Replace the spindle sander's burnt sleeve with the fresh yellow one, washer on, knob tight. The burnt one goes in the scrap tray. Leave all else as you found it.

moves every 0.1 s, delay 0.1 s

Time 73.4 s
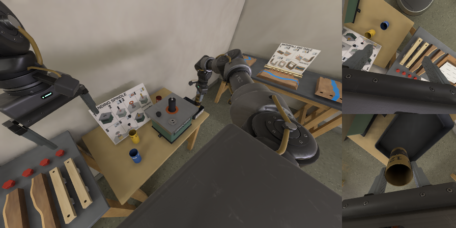C549 R555657424500600499480501598051e558562367 L435562293500600500456500410110e414470232

R498535500
R498523499501498501500
R499516499
R499510499500499500500
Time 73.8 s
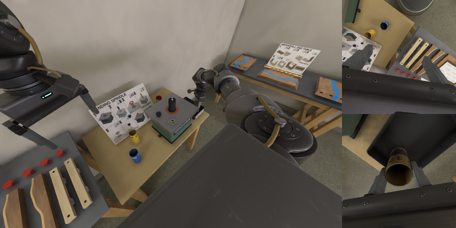C549 R555670424500600500478500598051e554572366 L435562293500600500456500410110e414470232

R499505500
hold
hold
hold
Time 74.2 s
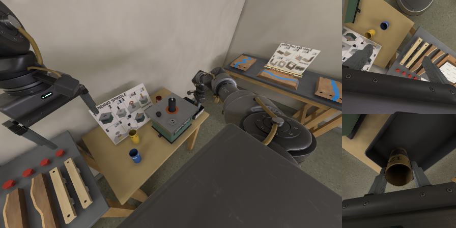C549 R554672424500600500478500598051e553574366 L435562293500600500456500410110e414470232

R500500500500500500525
hold
hold
hold
hold
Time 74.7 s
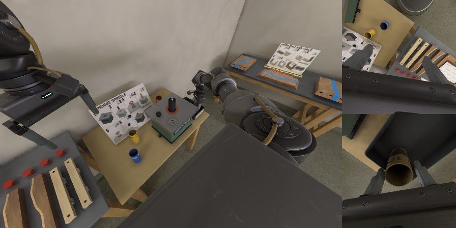C549 R554672424500600500478500598076e553574366 L435562293500600500456500410110e414470232

hold
R500496500
R500490500500501500500
R500478500500502500500
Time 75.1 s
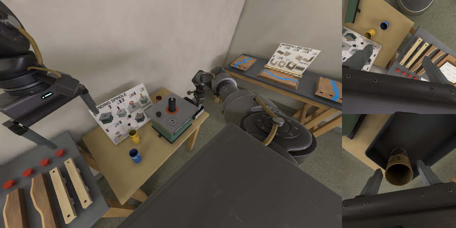C549 R554670424500600500479500598076e554572366 L435562293500600500456500410110e414470232

R500464499
R500452499
R500446499500498500500
R500443499500497500500
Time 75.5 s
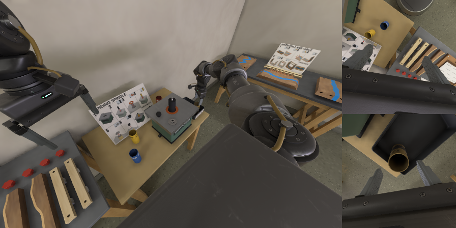C549 R554650424500600501478499598076e562557367 L435562293500600500456500410110e414470232

R500442500499497500500
R498442498499497500500
R492444495499497500500
R484449490499496500500
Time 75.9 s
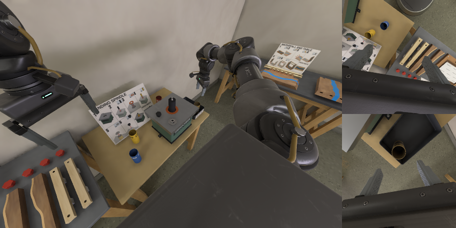C549 R552626423499600500474499596076e567541365 L435562293500600500456500410110e414470232

R473456484500495500500
R463465478500495500500
R457475474499495499500
R452483472499495499500
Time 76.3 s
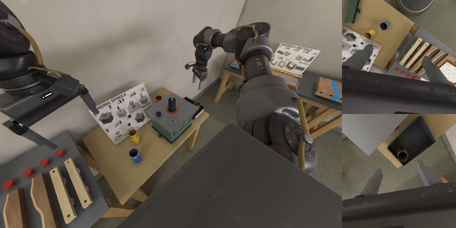C549 R539614415500600501467499594076e569532364 L435562293500600500456500410110e414470232

R451490472499495500500e486485500
R450494471499496501500e483487501
R449497470499496500500e478490502
R450501470500496500500
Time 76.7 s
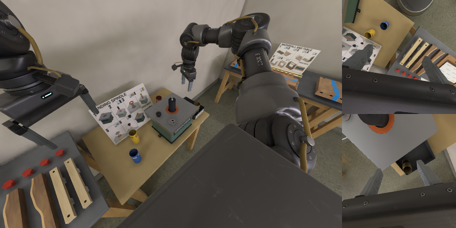C549 R518611404500600500461500592076e562527364 L435562293500600500456500410110e414470232

R450503470500495501500
R451505471500495501500
R450505471499495500500
R450505471499496500500
